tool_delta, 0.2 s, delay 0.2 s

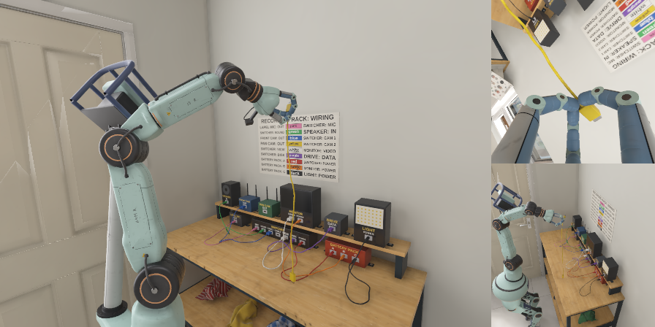R 153 -27 843, 76 43 48, 11 -82 56, 5, tips 0 1 132, 15 8 132, -11 6 132. Base. Camera 628, -1 15 99, 100 5 0

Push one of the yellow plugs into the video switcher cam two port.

R500500500500500500495t500502499i496498498m504498498
